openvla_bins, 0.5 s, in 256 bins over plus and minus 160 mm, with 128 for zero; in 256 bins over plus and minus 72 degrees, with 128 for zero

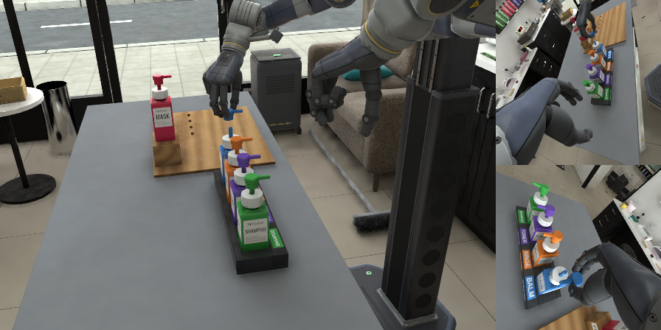R -47 -132 1150, 3 90 44, -51 39 -76, 22, tips 15 29 123, 23 66 125, 6 66 125, -11 43 56, -22 42 51. L 144 -66 705, 3 89 46, 70 31 -64, 54, tips 16 -12 125, 24 -82 126, 6 -81 125, -10 -40 66, -22 -39 60. Base. Camera 627, -3 -88 -46

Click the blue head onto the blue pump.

128 129 126 128 128 128 19 128 128 128 128 128 128 128 128 128 128 128 128 128 128 128 128 128 128 128 128 128 144 128 128 128 128 128 128 128 128 128 128 128 128 128 128 128 128 128 128
